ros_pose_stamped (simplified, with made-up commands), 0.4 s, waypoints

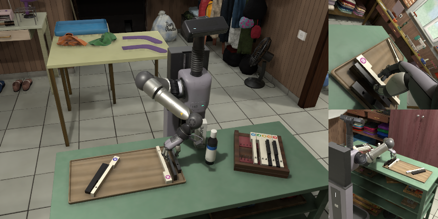R 479 -246 70, 0 0 -100, 1 -100 0, 18, tips 13 24 105, 20 54 105, 6 55 105, -9 34 55. Base. Camera 1377 -507 945, -81 20 -55, 23 97 2
pose: {position: {x: 0.4786, y: -0.2463, z: 0.0700}, orientation: {x: -1.000, y: -0.003, z: -0.001, w: 0.001}}
gripper: {position: 0.0178}
thumb: {thumb_x: 0.0126, thumb_y: 0.0241, thumb_z: 0.1047}
index: {index_x: 0.0198, index_y: 0.0543, index_z: 0.1054}
middle: {middle_x: 0.0056, middle_y: 0.0547, middle_z: 0.1054}
ring: {ring_x: -0.0086, ring_y: 0.0337, ring_z: 0.0553}
base: {forward: 0.0000, left: 0.0000, turn_left: 0.000}

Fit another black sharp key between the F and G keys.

pose: {position: {x: 0.4778, y: -0.2472, z: 0.0445}, orientation: {x: -1.000, y: -0.003, z: -0.001, w: 0.001}}
gripper: {position: 0.0183}
thumb: {thumb_x: 0.0127, thumb_y: 0.0241, thumb_z: 0.1047}
index: {index_x: 0.0198, index_y: 0.0542, index_z: 0.1054}
middle: {middle_x: 0.0056, middle_y: 0.0546, middle_z: 0.1054}
ring: {ring_x: -0.0086, ring_y: 0.0342, ring_z: 0.0551}
